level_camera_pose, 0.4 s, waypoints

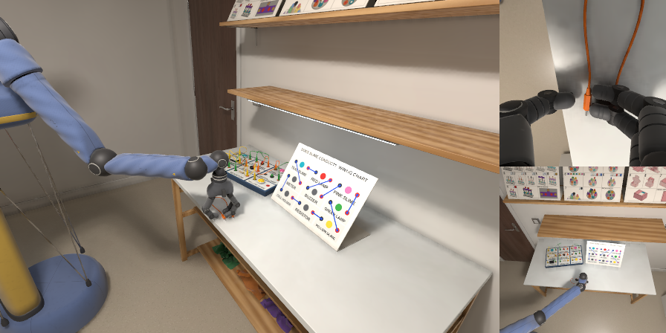R -114 683 950, 0 100 -1, 90 0 43, 21, tips 0 -22 159, 15 21 160, -15 21 160. Base. Camera 691, 1 42 91, 100 -1 0
R471671487500600499590500543021t500500500i500500500m500500500 B500500500

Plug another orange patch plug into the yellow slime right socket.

R467672485500600499590500543021t500499501i500501500
